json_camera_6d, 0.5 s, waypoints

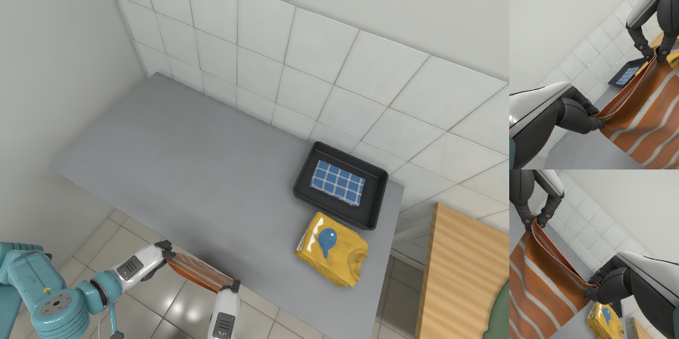R -60 293 555, 2 12 99, 25 -96 11, 0, tips 15 37 125, 21 51 126, 4 49 126. L -215 217 582, 18 19 97, -62 78 -4, 0, tips 16 -39 125, 20 -51 126, 4 -46 125. Base. Camera 1692, 7 -47 -88
{"right": {"position": [-0.060, 0.293, 0.555], "rotation": [-0.968, -0.245, 0.049, 0.249, -0.963, 0.107], "gripper": 0.000, "thumb": [0.015, 0.037, 0.125], "index": [0.021, 0.051, 0.126], "middle": [0.004, 0.049, 0.126]}, "left": {"position": [-0.215, 0.217, 0.582], "rotation": [0.765, 0.590, -0.258, -0.619, 0.784, -0.045], "gripper": 0.000, "thumb": [0.016, -0.039, 0.125], "index": [0.020, -0.051, 0.126], "middle": [0.004, -0.046, 0.125]}, "base": [0.000, 0.000, 0.000]}

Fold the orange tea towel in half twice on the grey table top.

{"right": {"position": [-0.060, 0.292, 0.553], "rotation": [-0.968, -0.246, 0.048, 0.250, -0.962, 0.109], "gripper": 0.000, "thumb": [0.016, 0.050, 0.122], "index": [0.020, 0.042, 0.123], "middle": [0.005, 0.045, 0.124]}, "left": {"position": [-0.215, 0.216, 0.580], "rotation": [0.765, 0.590, -0.258, -0.620, 0.783, -0.047], "gripper": 0.000, "thumb": [0.018, -0.060, 0.116], "index": [0.020, -0.035, 0.119], "middle": [0.004, -0.041, 0.122]}, "base": [0.000, 0.000, 0.000]}
